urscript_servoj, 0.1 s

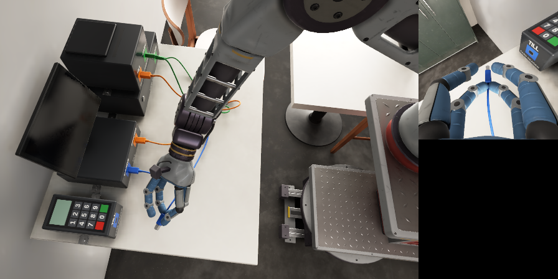R joints -2 58 105 94 50 -52, 811 209 84, 22 77 -60, 88 -43 -22, 20, tips 18 -23 147, 18 13 147, -18 7 146, -18 -8 146. Torso joints 511. Camera 712 311 759, 1 -41 -91, -99 -11 4
servoj([-0.0294, 1.0137, 1.8285, 1.6487, 0.8742, -0.9155])
rq_move(215)
set_thumb([0.018, -0.023, 0.147])
set_index([0.018, 0.013, 0.147])
set_middle([-0.018, 0.007, 0.146])
set_ring([-0.018, -0.008, 0.146])
set_torso([0.511])

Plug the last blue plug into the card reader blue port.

servoj([-0.0309, 1.0099, 1.8311, 1.6761, 0.8737, -0.7659])
rq_move(214)
set_index([0.018, 0.012, 0.146])
set_middle([-0.018, -0.042, 0.100])
set_ring([-0.018, 0.041, 0.101])
